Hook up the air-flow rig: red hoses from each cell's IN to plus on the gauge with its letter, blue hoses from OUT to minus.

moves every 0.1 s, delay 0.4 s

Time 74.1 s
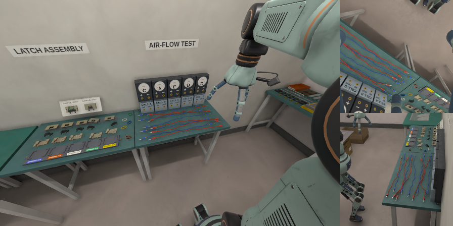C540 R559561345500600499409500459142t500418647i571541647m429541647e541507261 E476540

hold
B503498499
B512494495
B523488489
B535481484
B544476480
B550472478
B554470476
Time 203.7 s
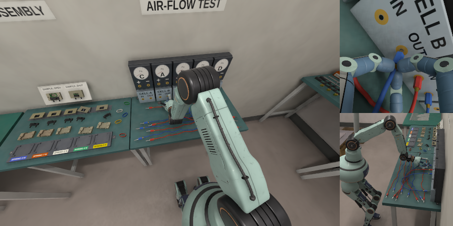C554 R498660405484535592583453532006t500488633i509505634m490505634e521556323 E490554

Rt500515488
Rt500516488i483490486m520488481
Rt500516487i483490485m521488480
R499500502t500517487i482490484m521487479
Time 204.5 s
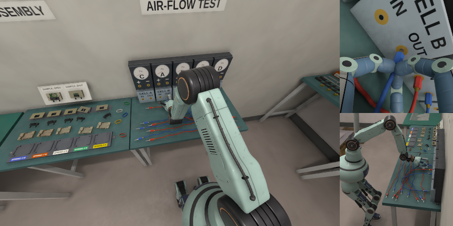C554 R498660405484535592583453532002t500490633i505503629m491506633e521556323 E490554

R497499518t500519484m524486475
R497499520
R497500522t500521484i480488483m526486474
R498500517
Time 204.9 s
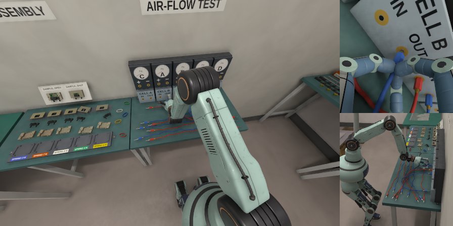C554 R498660407484535592582453532002t500490632i505503628m490505633e521557324 E490554

R498500517t500521483m526485473
hold
Rt500522482i484490485m527484471
hold
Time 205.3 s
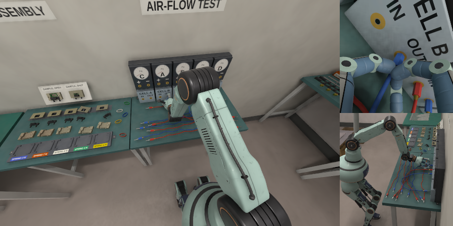C554 R497660410484536592582453532000t500489632i500501624m490506632e521557325 E490554

R498500515t500520485i485491488m525485475
R499500512t500517488i489493492m522487480
R500500508t500514491i493495496m518490486
R500500504t500510494i497497500m514492490
R501500501t500509495i499498501m511494492
R501500497t500508495i500499502m510495493
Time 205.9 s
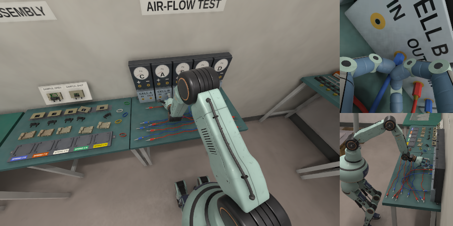C554 R497660410484536592582453533000t500489632i500501624m490506632e521557325 E490554

R502501495t500507496m508495494
R502501495i500499501
Rt500506496i501500501m506495495
Rt500500497i506503502m501498497
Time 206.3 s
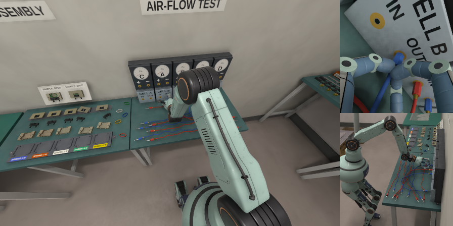C554 R498660409484535592583453532000t500489633i500501626m491506633e521557323 E490554

Rt500493498i514507503m493502499
Rt500490499i516509504m489504500
Rt500490500m489504501
R500500499t500494501
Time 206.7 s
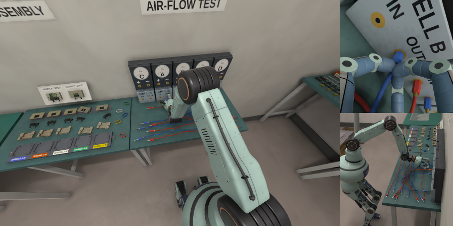C554 R498660407484534593583453532000t500489634i501501629m492507633e521557323 E490554

Rt500498500m497501500
hold
hold
hold
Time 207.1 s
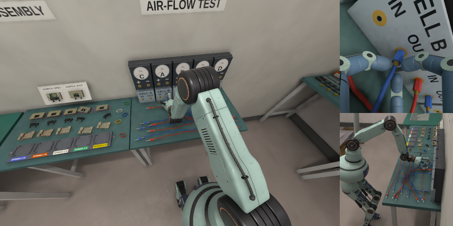C554 R498660407484535592583453532021t500480633i516509632m484510632e521557323 E490554

R500499500
R500497498
R500497497
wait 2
R501491497501500500500
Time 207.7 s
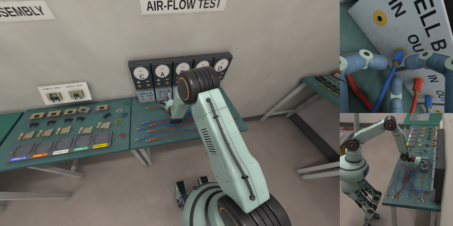C554 R498660407484535592583453532027t500478633i518510633m481511632e521556323 E490554

R502481494
R502474490500496502500
R502472487500491504500
R501478485499487505500
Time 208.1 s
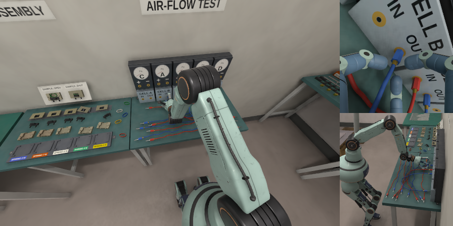C554 R498659406484535592583453532027t500478633i518510633m481511632e521556323 E490554

R499486482497484505500
R495493482495483505500
R492497483495482505500
R491499485495482504500
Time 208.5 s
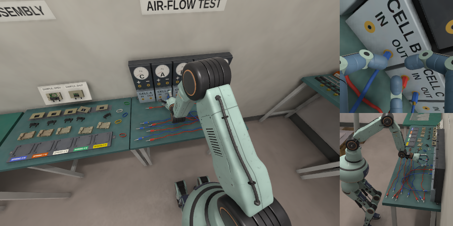C554 R499649402477533592582455537027t500478633i518510633m481511632e525546319 E490554

R491499485495482504500
R491499486495482503500
R490499488495482502500
R490500490496481501500
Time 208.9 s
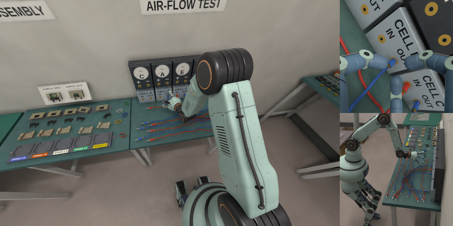C554 R496645394454536581573463557027t500478633i518510633m481511632e533540317 E490554

R489500491497481501500
R488500493497482499500
R487500495498482498500
R487500498499482497500
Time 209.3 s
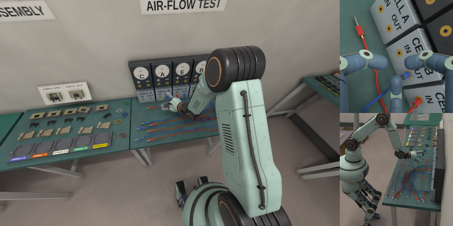C554 R492645387434539564557471577027t500478633i518510633m481511632e539539317 E490554

R486501500500481495500
R486501502502482494500
R486500504503483494500
R486500506503484493500
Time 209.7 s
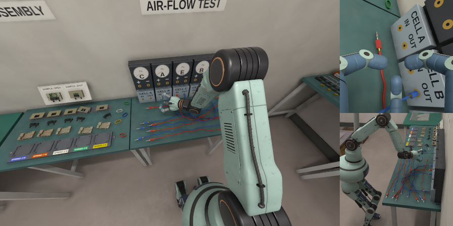C554 R486645384420542543534473590027t500478633i518510633m481511632e541541319 E490554

R487501507504484491500
R487502507504484490500
R487503506504485490500
R486504507505486490500
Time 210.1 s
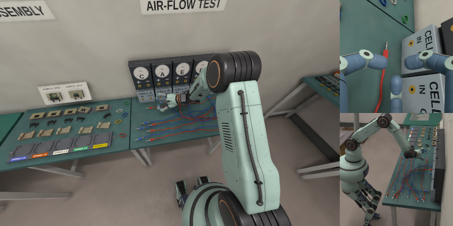C554 R480645384415548522507469595027t500478633i518510633m481511632e540544321 E490554

R486506507505487489500
R487510505505488488500
R489513504505488488500
R492515502504490488500
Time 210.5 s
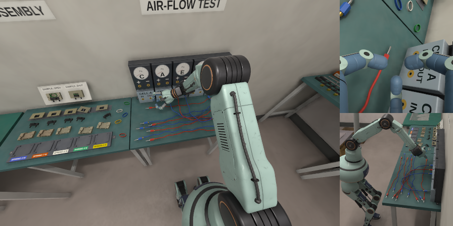C554 R475646387419559506481465592027t500478633i518510633m481511632e537548323 E490554

R494516501503492490500
R495517500501495494500
R497517500500498497500
R498511500
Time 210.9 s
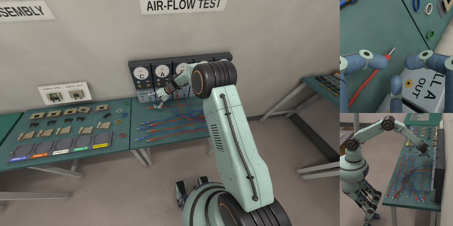C554 R469650389430572496458464583027t500478633i518510633m481511632e531553325 E490554

hold
hold
hold
R496504503t500503499i498499498m502499499
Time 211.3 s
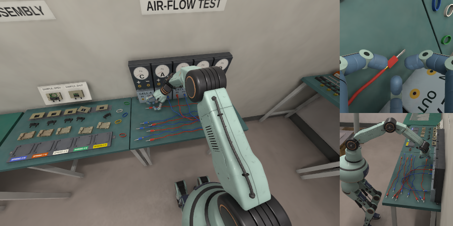C554 R468657390439579492448467578027t500478633i518510633m481511632e527559326 E490554

R493509506t500505498i495497497m505498498
R491512507500499499500t500502499i498499499m501499499
R492514507t500502499i496498498m503498498
R495515505t500499502i502501502m499500502
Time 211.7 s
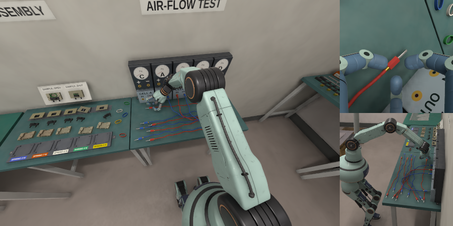C554 R467659390439579493448467579027t500478633i518510633m481511632e527559327 E490554

R497514502
R499513501499500500500t500499501m499501502
R500510500
R500506500
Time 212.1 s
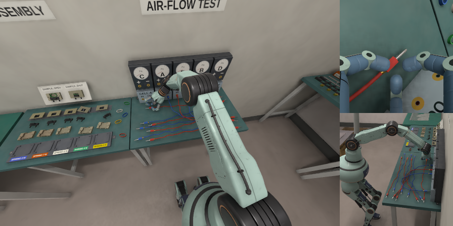C554 R464664393440579492447467578020t500482631i515508631m484509631e525566329 E490554

Rt500505500i496497500m504497500
hold
Ri495497500
Rt500504501i495498500m504497500
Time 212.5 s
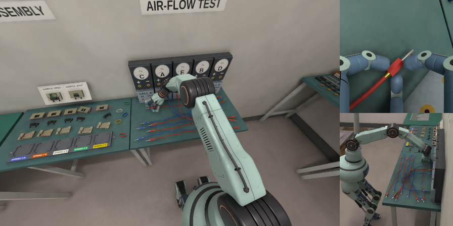C554 R463668393440579491447468578022t500481632i517510633m484510633e524571330 E490554

R499503500t500499500i495498500m500499500
Ri495498500
Rt500501499i499499499m501498499
Rt500504498i497498497m504497497
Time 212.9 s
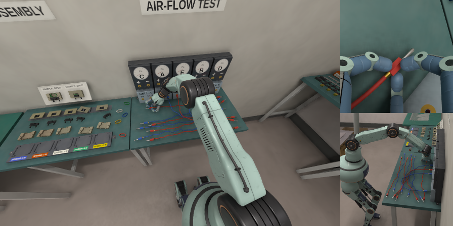C554 R463668393440579491447468578014t500485632i513507633m487509633e524571330 E490554

Rt500505498i496498497m506496497
hold
hold
hold
hold
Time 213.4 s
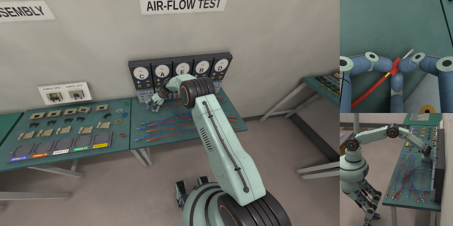C554 R463669393440579491447468578012t500485632i511506632m487508633e524571330 E490554

R499500500
R499496500
R499491500i499500500m505495496
R500488500t500502499i501501502m503495497
R501492500t500503498i502501502
